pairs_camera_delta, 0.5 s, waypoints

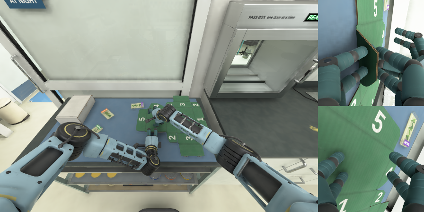R -34 70 766, -34 16 93, -41 -91 1, 68, tips 19 -48 131, 19 36 131, -19 36 131, -19 -48 131. L -37 155 696, 0 -42 91, 0 -91 -42, 10, tips 19 13 129, 19 -13 129, -19 -13 128, -19 9 127. Base. Head 0 45. Camera 1527, 0 -71 -71

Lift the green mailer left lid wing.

R: position x=+100 y=-75 z=-102 rotation rx=+0.2 ry=+0.0 rz=-0.3 grip=-35 thumb thumb_x=-1 thumb_y=+12 thumb_z=+0 index index_x=+0 index_y=+0 index_z=+0 middle middle_x=+0 middle_y=+0 middle_z=+0 ring ring_x=+0 ring_y=+12 ring_z=+0 | L: position x=+0 y=-2 z=-1 rotation rx=+1.0 ry=-0.4 rz=-0.3 grip=-10 thumb thumb_x=+0 thumb_y=-13 thumb_z=-6 index index_x=+0 index_y=+22 index_z=-12 middle middle_x=+0 middle_y=+23 middle_z=-12 ring ring_x=+0 ring_y=-19 ring_z=-11 | base forward=+0 left=+0 turn_left=+0.0 | head pan=+0.2 tilt=-1.0
